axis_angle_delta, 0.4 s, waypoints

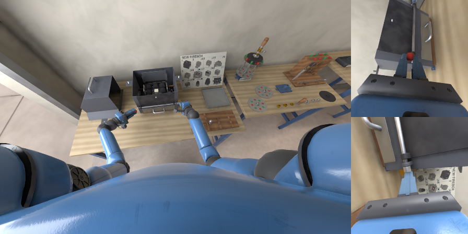R 635 -77 141, 83 28 -49, 50 4 87, 0. L 558 274 170, 69 -69 -23, -27 6 -96, 17. Base. Camera 94 -4 905, 48 -3 -88, -6 -100 0

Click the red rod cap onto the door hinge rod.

right position: 0.0 0.0 0.0; rotation: -0.40 -0.07 -0.91 0.1; gripper: 0.0
left position: 4.6 2.3 -3.2; rotation: -0.50 0.60 0.62 7.4; gripper: 0.0
base: 0.0 0.0 0.0
